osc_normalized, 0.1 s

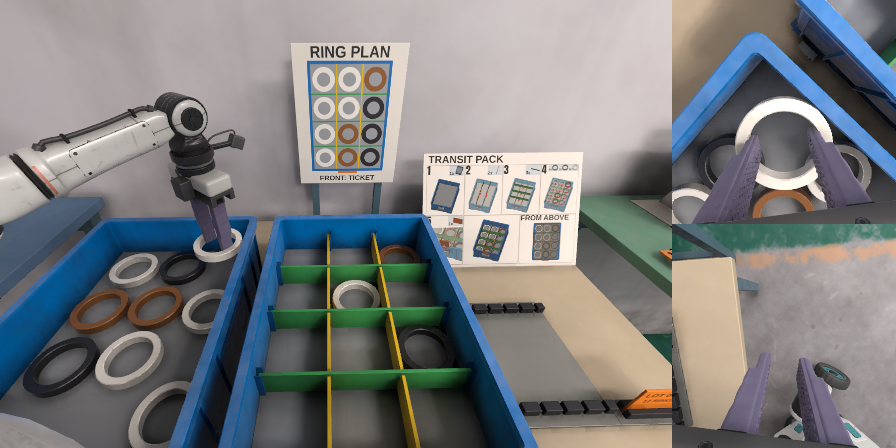R 370 -430 954, 0 0 -100, -96 -29 0, 28. L 468 489 894, 0 1 -100, -17 -99 -1, 50. Base. Camera 148 41 1291, 72 38 -58, 47 -89 0

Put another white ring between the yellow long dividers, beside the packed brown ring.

[0.000, 0.000, 0.000, 0.000, 0.000, 0.000, 0.56, 0.024, -0.037, 0.042, 0.000, 0.000, 0.000, 0.20, 0.000, 0.000, 0.000]
